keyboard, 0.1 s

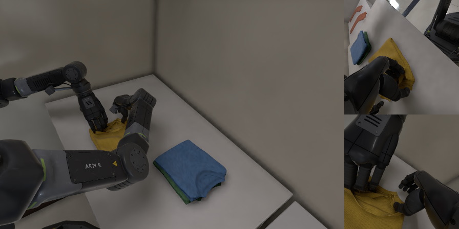R -174 638 739, -21 97 14, -56 -24 80, 39, tips 15 20 124, 21 74 125, 4 74 125, -13 74 122, -28 76 110. L -273 639 679, -2 96 28, -56 -24 79, 39, tips 15 -20 124, 21 -74 125, 4 -74 125, -13 -74 121, -28 -76 109. Base. Camera 682, 5 64 77, 100 -8 0

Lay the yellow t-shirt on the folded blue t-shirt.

R> a3 w4 x1 L> a2 w3
